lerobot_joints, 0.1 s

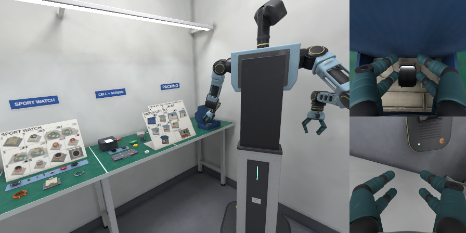R joints -46 28 10 135 32 -90 -70, 206 -298 110, -5 8 -100, 12 99 7, 43, tips 19 -30 131, 19 29 131, -19 29 131, -19 -29 131. L joints 11 19 0 71 -14 -67 158, 498 478 57, 23 52 -82, 91 -42 -1, 31, tips 19 24 131, 19 -24 131, -19 -24 131, -19 23 131. Torso joints 862. Base. Camera -1052 1 506, 86 46 -23, 46 -88 -8
{"right_j1.pos": -46.3, "right_j2.pos": 28.0, "right_j3.pos": 10.4, "right_j4.pos": 134.9, "right_j5.pos": 31.6, "right_j6.pos": -89.7, "right_j7.pos": -70.4, "right_grip.pos": 38, "right_thumb_x.pos": 18.6, "right_thumb_y.pos": -29.8, "right_thumb_z.pos": 131.2, "right_index_x.pos": 18.6, "right_index_y.pos": 29.3, "right_index_z.pos": 131.4, "right_middle_x.pos": -18.6, "right_middle_y.pos": 29.2, "right_middle_z.pos": 130.7, "right_ring_x.pos": -18.6, "right_ring_y.pos": -29.1, "right_ring_z.pos": 131.1, "left_j1.pos": 11.4, "left_j2.pos": 18.6, "left_j3.pos": -0.2, "left_j4.pos": 70.6, "left_j5.pos": -14.1, "left_j6.pos": -67.2, "left_j7.pos": 157.7, "left_grip.pos": 28, "left_thumb_x.pos": 18.6, "left_thumb_y.pos": 23.6, "left_thumb_z.pos": 130.6, "left_index_x.pos": 18.6, "left_index_y.pos": -23.6, "left_index_z.pos": 130.9, "left_middle_x.pos": -18.6, "left_middle_y.pos": -24.3, "left_middle_z.pos": 130.9, "left_ring_x.pos": -18.6, "left_ring_y.pos": 23.4, "left_ring_z.pos": 131.1, "t1.pos": 862.4, "forward.pos": 0.0, "left.pos": 0.0, "turn_left.pos": 0.0}

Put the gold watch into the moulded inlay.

{"right_j1.pos": -46.4, "right_j2.pos": 28.0, "right_j3.pos": 10.4, "right_j4.pos": 134.9, "right_j5.pos": 31.6, "right_j6.pos": -89.7, "right_j7.pos": -70.4, "right_grip.pos": 38, "right_thumb_x.pos": 18.6, "right_thumb_y.pos": -30.0, "right_thumb_z.pos": 131.2, "right_index_x.pos": 18.6, "right_index_y.pos": 29.6, "right_index_z.pos": 131.4, "right_middle_x.pos": -18.6, "right_middle_y.pos": 29.5, "right_middle_z.pos": 130.7, "right_ring_x.pos": -18.6, "right_ring_y.pos": -29.2, "right_ring_z.pos": 131.1, "left_j1.pos": 12.4, "left_j2.pos": 18.8, "left_j3.pos": -1.9, "left_j4.pos": 65.7, "left_j5.pos": -14.3, "left_j6.pos": -63.6, "left_j7.pos": 160.0, "left_grip.pos": 28, "left_thumb_x.pos": 18.6, "left_thumb_y.pos": 23.6, "left_thumb_z.pos": 130.6, "left_index_x.pos": 18.6, "left_index_y.pos": -24.3, "left_index_z.pos": 130.6, "left_middle_x.pos": -18.6, "left_middle_y.pos": -17.3, "left_middle_z.pos": 129.5, "left_ring_x.pos": -18.6, "left_ring_y.pos": 17.0, "left_ring_z.pos": 129.9, "t1.pos": 862.5, "forward.pos": -0.1, "left.pos": -0.1, "turn_left.pos": 0.0}
